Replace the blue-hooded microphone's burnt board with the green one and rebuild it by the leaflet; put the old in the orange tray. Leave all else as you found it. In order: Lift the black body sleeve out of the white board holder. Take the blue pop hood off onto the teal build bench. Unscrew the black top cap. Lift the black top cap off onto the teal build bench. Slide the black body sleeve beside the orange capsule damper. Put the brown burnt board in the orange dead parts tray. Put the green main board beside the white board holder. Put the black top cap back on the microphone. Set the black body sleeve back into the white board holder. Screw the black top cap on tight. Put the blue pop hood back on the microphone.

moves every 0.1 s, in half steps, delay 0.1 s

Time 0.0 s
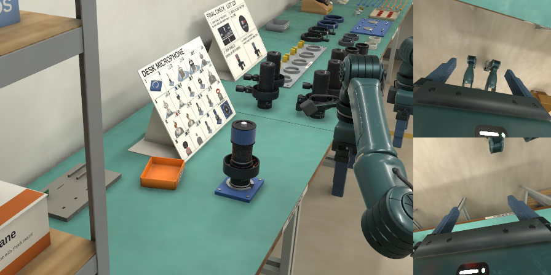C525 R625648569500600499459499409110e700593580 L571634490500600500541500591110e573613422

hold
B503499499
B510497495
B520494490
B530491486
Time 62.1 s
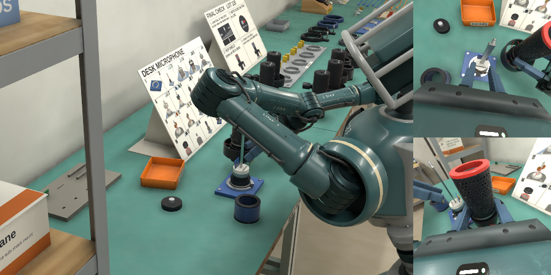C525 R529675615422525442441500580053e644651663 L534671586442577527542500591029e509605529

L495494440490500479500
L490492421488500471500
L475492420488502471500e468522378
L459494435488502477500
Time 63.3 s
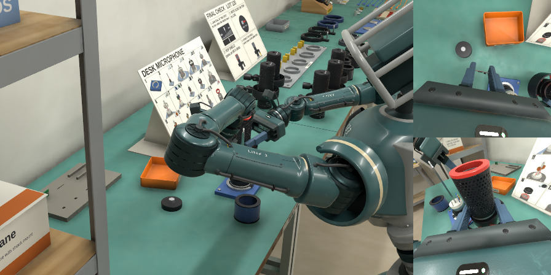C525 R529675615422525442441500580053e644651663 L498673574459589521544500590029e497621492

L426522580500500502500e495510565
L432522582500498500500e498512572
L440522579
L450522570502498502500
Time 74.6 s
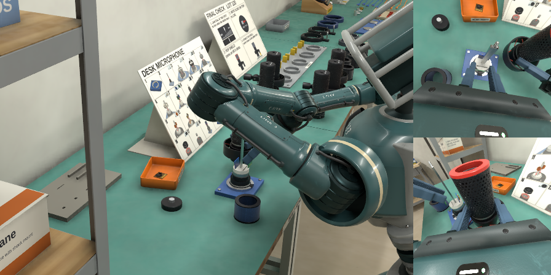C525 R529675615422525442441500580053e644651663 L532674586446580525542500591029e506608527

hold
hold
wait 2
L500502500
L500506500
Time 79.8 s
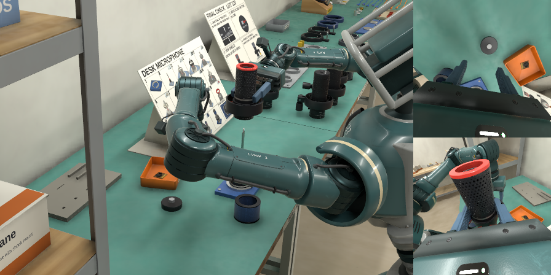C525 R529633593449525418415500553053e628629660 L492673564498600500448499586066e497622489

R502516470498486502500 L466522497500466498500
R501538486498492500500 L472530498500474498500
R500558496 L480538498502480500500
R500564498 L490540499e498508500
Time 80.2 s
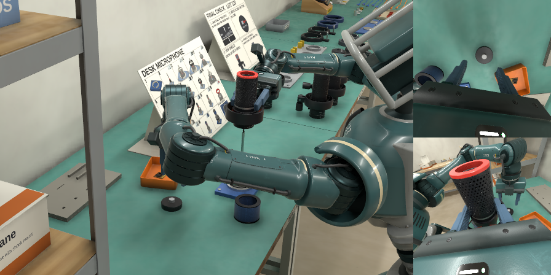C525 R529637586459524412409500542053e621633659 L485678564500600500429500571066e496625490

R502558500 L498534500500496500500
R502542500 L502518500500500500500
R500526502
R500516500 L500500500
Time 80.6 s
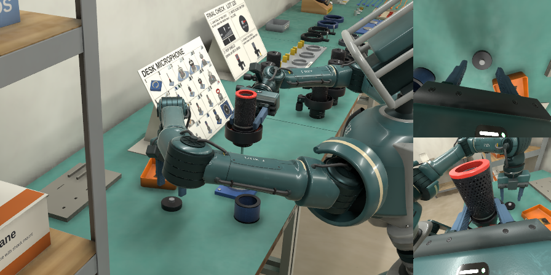C525 R529649585459524412409500542053e622640660 L484685564500600500426500567066e495626490

R500514500
hold
hold
hold
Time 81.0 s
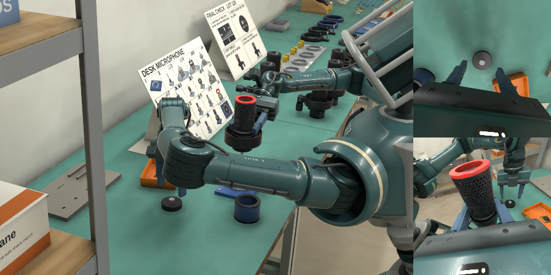C525 R529652585459524412409500542053e622642660 L484685564500600500426500567066e495626489

hold
R500504500 L500514498
R500508500 L498528498
R500512500 L498540498
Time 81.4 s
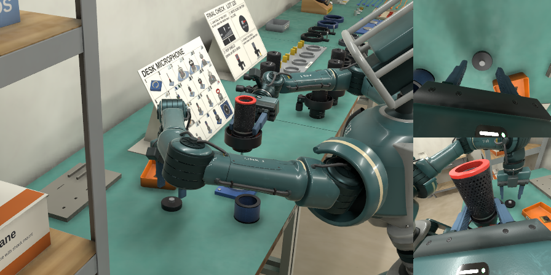C525 R529652585459525412409500542053e622642660 L484687563500600500426500567066e495627489

R500510500 L498542500
R500506502 L500536500
R500502502 L500526500
hold
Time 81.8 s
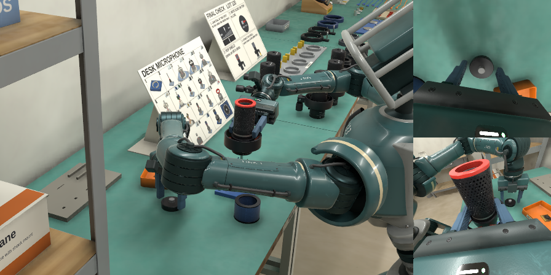C525 R529654586459525412409500542053e622643660 L483695563500600500426500567066e495630490

L500504500
hold
L500500500500500500460
L500500500500500500460
L500498500500500500460
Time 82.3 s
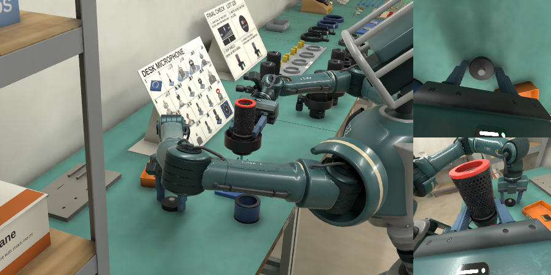C525 R529654586459525412409500542053e622643660 L483696563500600500426500567061e495631490

L500498500500500500460
L500500500500500500490
L500500500500500500490
L500492500500500500490
L500478500
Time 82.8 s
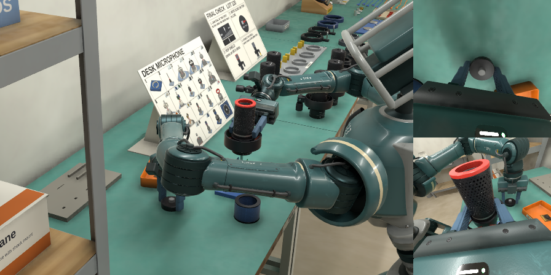C525 R529654586459525412409500542053e622643660 L483696563500600500426500567053e495631490

L500468500
L500464500
L500472500
L500486500
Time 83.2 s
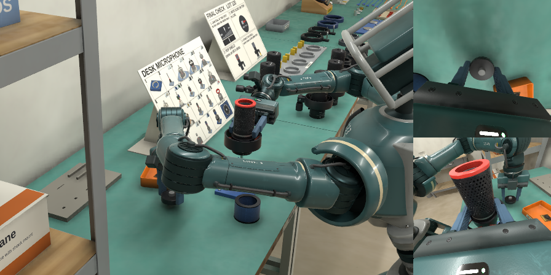C525 R529654586459525412409500542053e622643660 L483691563500600500426500567053e495629489

hold
hold
R500512500e500500502 L500488500500494500500
R500526500 L500474500500488500500
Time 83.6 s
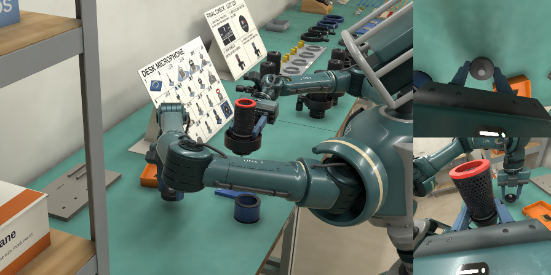C525 R529654586459524412409500542053e622643660 L483689563500600500426500567052e495628489

R502540500 L500454500500478500500
R502548500 L500440500500470500500e506472502
R500552500 L500430500500466500500e508466501
R500550500 L500428500498464500500
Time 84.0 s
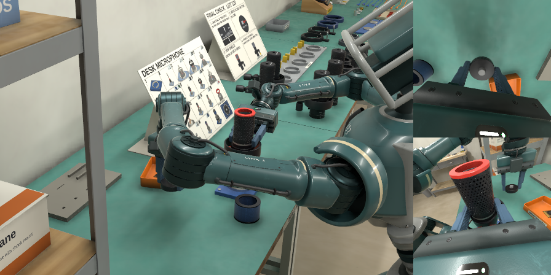C525 R529662586459524412409500542053e622647660 L483680563500600500417500555052e496625489

R500538500 L500428500498464500500
R500526500 L500428500500464500500
R500518500 L502428500500464500500
R502518500 L504432502500464500500
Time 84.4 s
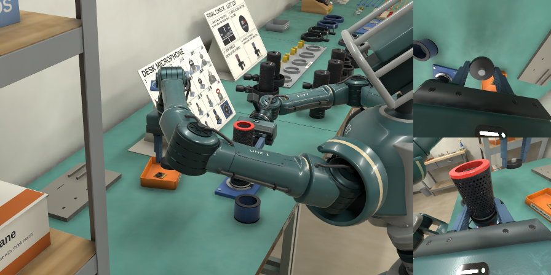C525 R529670586459524412409500542053e622652659 L483664563500600500405500531052e498618490

R500514500 L511438507500464500500
R500510500 L521446512500464500500
R500506500 L532456518498464502500e513466517
L542466523498464502500
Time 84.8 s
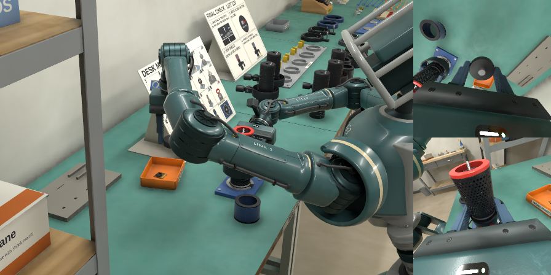C525 R529674586459525412409500542053e622654659 L486651565500600501400500504052e499613492

L555476530500466500500
L563484535500466498500
L573492540500464500500
L580498544500464500500
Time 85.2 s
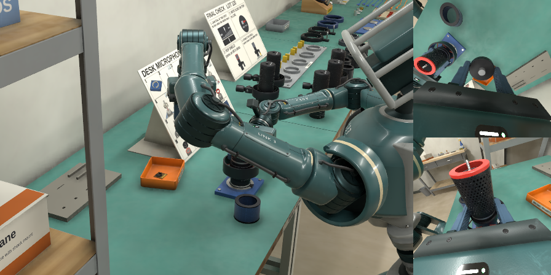C525 R529674586459524412409500542053e622654659 L497645571500600500402500478052e502607498

L584502545502466500500e519470541
L586504547502468500500
L586508547500476500500
L582510546500486498500
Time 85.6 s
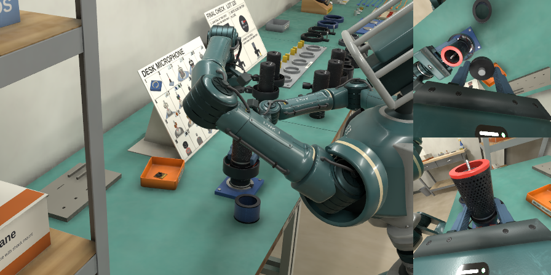C525 R529674586459524412409500542053e622654659 L515645580499600500411500455052e506601506

L563510533500494498500
L540508521
L519504511
hold
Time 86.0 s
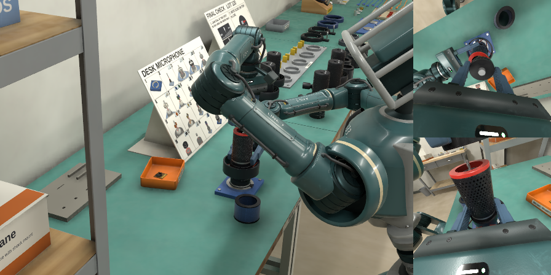C525 R529674586459524412409500542053e622654659 L529647588500600500414500449052e509598516

hold
hold
hold
L500508500
L502514500
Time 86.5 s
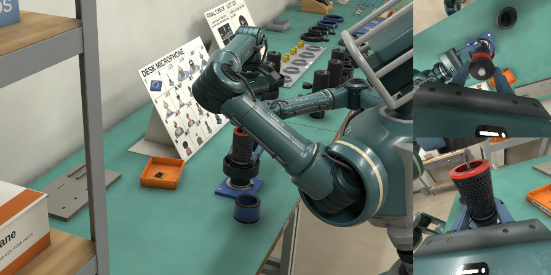C525 R529674586459524412409500542053e622654659 L529648588500600500414500449052e509598516

L500516500
L500516500
L500514500
L500510500
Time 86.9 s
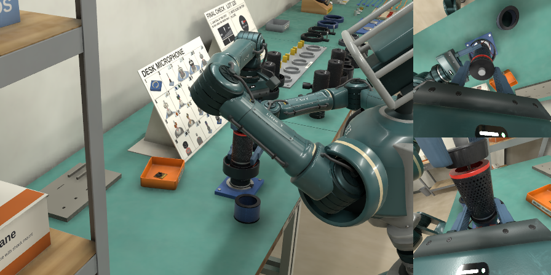C525 R529674586459524412409500542053e622654659 L530651588500600500414500449052e508599516

hold
hold
hold
L500502500500542500500e496506500
L500502500500586500500
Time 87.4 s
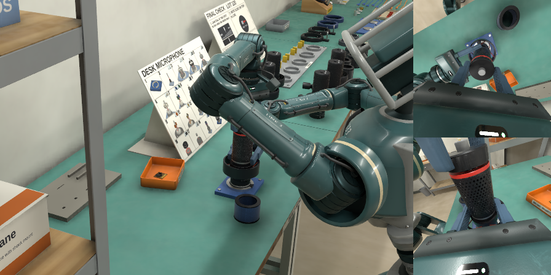C525 R529674586459524412409500542053e622654659 L530652588500600500414500449052e508599516

L500502500500606500500
L498502502500608500500
L500502502502606500500e486522505
L500502502502606498500
